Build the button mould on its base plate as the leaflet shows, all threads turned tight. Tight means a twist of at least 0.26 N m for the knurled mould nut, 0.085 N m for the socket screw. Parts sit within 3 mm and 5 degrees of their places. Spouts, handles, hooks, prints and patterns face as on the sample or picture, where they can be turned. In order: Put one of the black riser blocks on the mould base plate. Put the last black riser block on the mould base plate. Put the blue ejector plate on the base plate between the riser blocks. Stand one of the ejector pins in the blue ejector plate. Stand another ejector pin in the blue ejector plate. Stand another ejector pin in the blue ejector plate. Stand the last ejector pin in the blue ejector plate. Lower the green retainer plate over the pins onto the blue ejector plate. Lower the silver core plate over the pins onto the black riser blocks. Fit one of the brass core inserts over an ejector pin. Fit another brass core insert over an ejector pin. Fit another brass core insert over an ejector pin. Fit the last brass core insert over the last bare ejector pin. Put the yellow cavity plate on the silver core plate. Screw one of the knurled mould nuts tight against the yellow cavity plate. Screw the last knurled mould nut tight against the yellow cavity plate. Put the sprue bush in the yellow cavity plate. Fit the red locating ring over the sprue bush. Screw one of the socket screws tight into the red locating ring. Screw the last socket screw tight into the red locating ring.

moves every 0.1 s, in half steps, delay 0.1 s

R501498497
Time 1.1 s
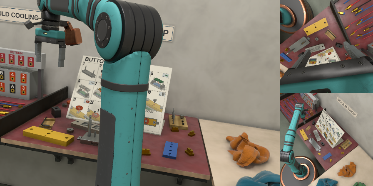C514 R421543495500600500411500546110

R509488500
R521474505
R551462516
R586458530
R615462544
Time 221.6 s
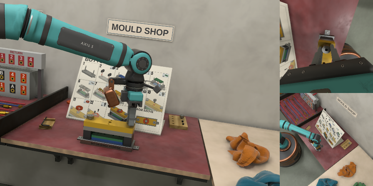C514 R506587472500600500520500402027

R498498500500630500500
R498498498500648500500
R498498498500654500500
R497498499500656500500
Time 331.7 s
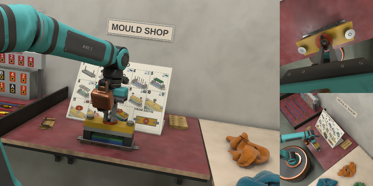C514 R486585470500600500596500473017

R499498498500408500500
R500498498500370500500
R500498498500352500500
R498498498500346500500
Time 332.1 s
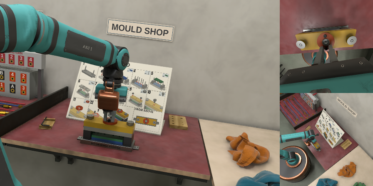C514 R486585470500600500598500518017

R498498499500344500500
R498498499500342500500
R498498499500342500500
R499498498502342499500
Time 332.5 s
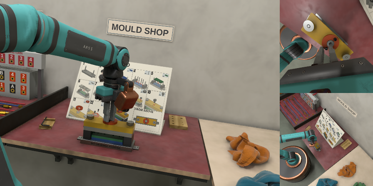C514 R486585470500600500562500579017

R499498498502342499500
R500498498502342500500
R500498498500342500500
R500498498500342500500
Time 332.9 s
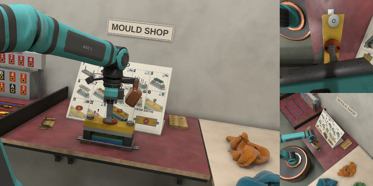C514 R486585470500600500473500596017

R499498497500342500500
R499498497500342500500
R499498499500342500500
R499498498500342500500
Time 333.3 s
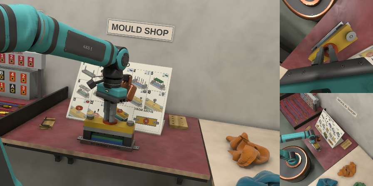C514 R486585470500600500415500553017

R499498498501344502500
R500498498500344502500
R500498498500344502500
R501498498500342500500
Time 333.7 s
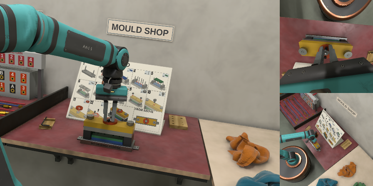C514 R486585470500600500407500464017

R498498499500342500500
R498498499500342500500
R499498498500342500500
R499498498500342500500
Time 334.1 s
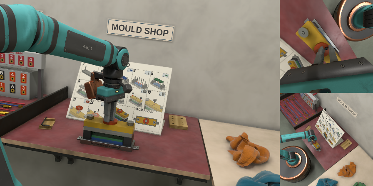C514 R486585470500600500455500411017

R499498498500342500500
R500496498500342500500
R500498498500350500500
R498498499500388500500
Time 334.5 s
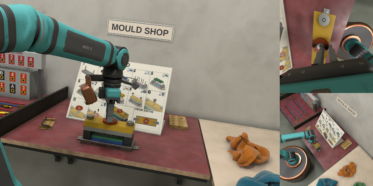C514 R486585470500600500536500407017

R498498499500434500500
hold
hold
hold
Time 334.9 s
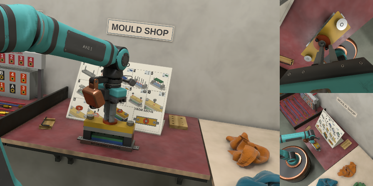C514 R486585470500600500575500434017

hold
R499498498500500500483
hold
R499498498
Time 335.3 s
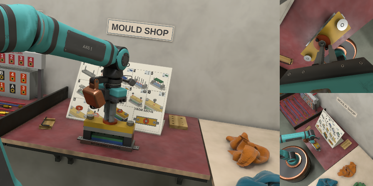C514 R486585470500600500576500435009

hold
R499498498500508500500
R499498498500546500500
R499498498500592500500
R499498499500628500500
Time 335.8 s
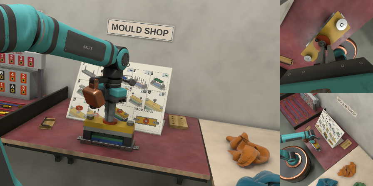C514 R486585470500600500572500431009

R498498499500648500500
R498498499500654500500
R499498497500656500500
R498498498500658500500
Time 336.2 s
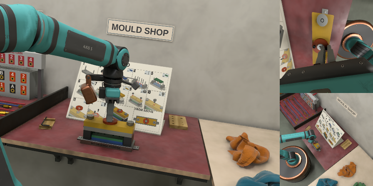C514 R486585470500600500510500400009

R498498498500658500500
R497498499500658500500
R499498498500658500500
R499498499500658500500
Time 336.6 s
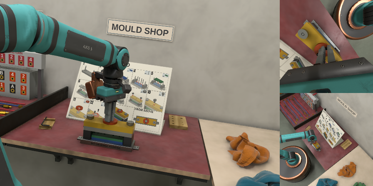C514 R486585470500600500433500426009

R498498499500658500500
R498498499500658500500
R498498500500658500500
R500498500500658500500
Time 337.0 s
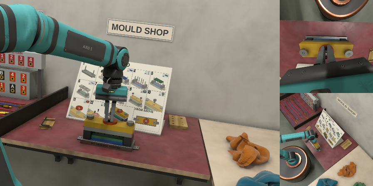C514 R486585470500600500401500510009

R500498500500656500500
R500498500500656500500
R500498500502658499500
R500498500501658499500
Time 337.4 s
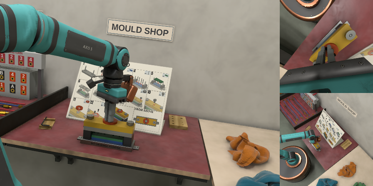C514 R486585470500600500432500574009

R500498500501658498500
R501498498500658500500
R500498498500658500500
R500498498500658500500
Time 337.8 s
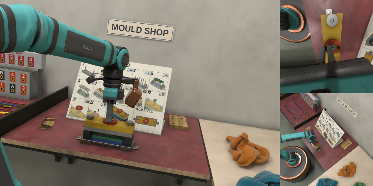C514 R486585470500600500520500598009

R499498498500658500500
R499498498500658500500
R500498497500658500500
R500498497500658500500
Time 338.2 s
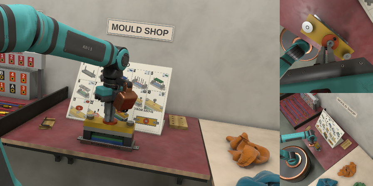C514 R486585470500600500580500560009

R499498497500650500500
R498498498500610500500
R500498498500566500500
hold
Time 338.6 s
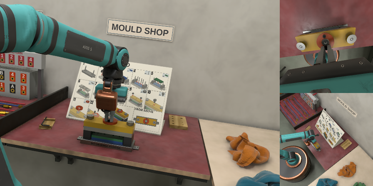C514 R486585470500600500598500481009

hold
hold
hold
R499498498500500500510
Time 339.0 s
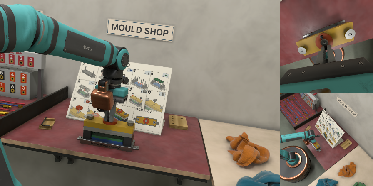C514 R486585470500600500596500473009

R499498498500500500509
hold
hold
R499498498500492500500
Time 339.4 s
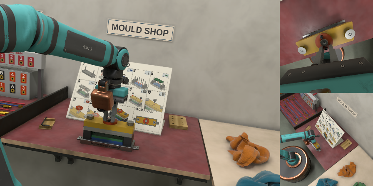C514 R486585470500600500596500473019

R498496499500454500500
R498496499500408500500
R498498498500370500500
R500498498500352500500
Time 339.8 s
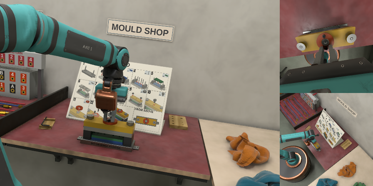C514 R486585470500600500600500499018

R500498498500346500500
R499498498500344500500
R499498497500342500500
R498498499501342498500
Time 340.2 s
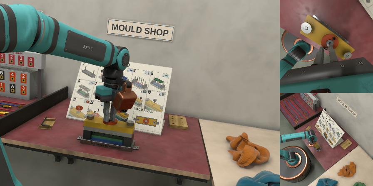C514 R486585470500600500570500572018

R499498498502342499500
R499498498502342499500
R500498498500342500500
R500498498500342500500
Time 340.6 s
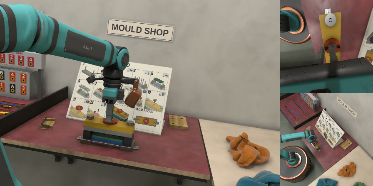C514 R486585470500600500483500599018

R500498498500342500500
R499498497500342500500
R498498499500342500500
R499498499500342500500
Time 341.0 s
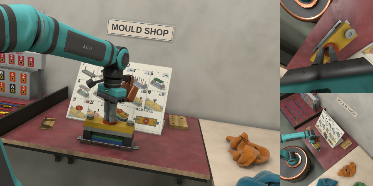C514 R486585470500600500422500562018

R499498498501342502500
R499498498501344502500
R500498498500344502500
R500498498500342500500
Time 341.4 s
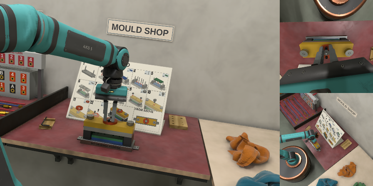C514 R486585470500600500401500484018

R501498498500342500500
R498498499500342500500
R498498499500342500500
R499498498500342500500
